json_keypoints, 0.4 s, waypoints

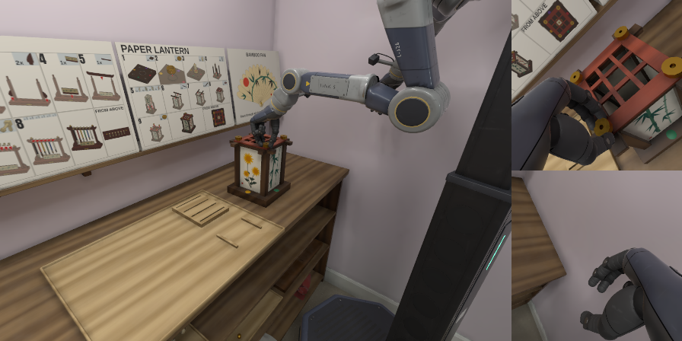R 302 -199 328, 0 0 -100, 83 -56 0, 34, tips 15 23 125, 24 71 126, 6 71 125, -10 40 67, -21 39 60. L 410 225 230, -1 0 -100, -97 -24 1, 15, tips 21 -31 124, 23 -64 125, 5 -58 124, -10 -40 60, -21 -40 54. Base. Camera -255 693 498, 76 -49 -41, -53 -85 3
{"right": {"points": [302.3, -198.6, 447.7, 280.2, -183.8, 327.6, 324.7, -213.9, 327.8], "thumb": [14.9, 22.6, 124.6], "index": [23.8, 71.3, 125.5], "middle": [6.3, 71.2, 125.1], "ring": [-9.8, 40.2, 66.6], "little": [-21.2, 39.2, 59.9]}, "left": {"points": [410.8, 225.0, 349.6, 392.7, 221.2, 229.7, 426.6, 229.7, 229.5], "thumb": [21.1, -30.8, 123.9], "index": [22.9, -63.5, 125.4], "middle": [5.4, -57.9, 123.9], "ring": [-9.6, -39.9, 59.8], "little": [-21.0, -39.7, 54.1]}, "base": [0.0, 0.0, 0.000]}

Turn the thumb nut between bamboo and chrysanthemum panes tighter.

{"right": {"points": [302.8, -197.7, 447.6, 280.7, -183.0, 327.6, 325.2, -213.1, 327.7], "thumb": [15.0, 22.8, 124.6], "index": [23.7, 70.9, 125.5], "middle": [6.3, 70.7, 125.0], "ring": [-9.9, 41.1, 66.1], "little": [-21.3, 39.1, 59.7]}, "left": {"points": [412.2, 225.2, 350.1, 401.7, 225.8, 230.2, 421.7, 223.9, 230.1], "thumb": [13.7, -59.7, 111.6], "index": [20.9, -45.5, 119.4], "middle": [5.3, -48.7, 119.4], "ring": [-9.6, -40.9, 56.8], "little": [-21.0, -40.7, 52.1]}}
